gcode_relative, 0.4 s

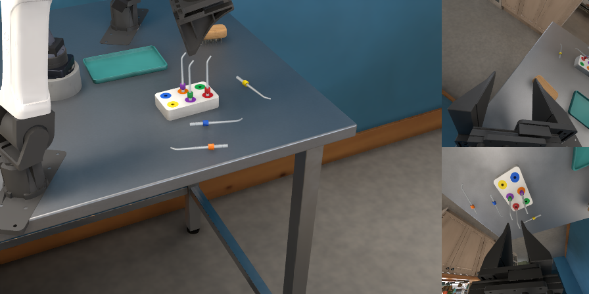R 281 -32 131, 26 9 -96, -33 94 0, 23. L 302 359 122, 68 -42 -60, -49 -87 5, 75. Camera 480 -1009 644, -12 80 -60, 99 14 0

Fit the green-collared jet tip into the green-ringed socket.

T1 G91 G1 X-24.1 Y-17.0 Z-22.9 A0.7 B-2.6 C-3.7 S22.7
T2 G91 G1 X0.0 Y-0.1 Z0.0
